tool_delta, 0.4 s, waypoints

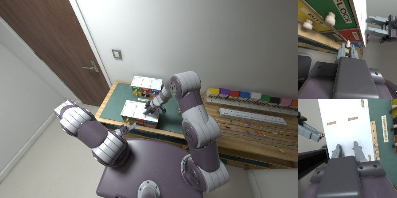R -24 693 394, -50 86 10, 20 0 98, 40. L -112 747 289, 74 36 57, 49 -87 -10, 16. Base. Camera 869, 0 81 59, 100 0 0

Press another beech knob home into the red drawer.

R494498510499498499501 L496503531500500500484 B500500500
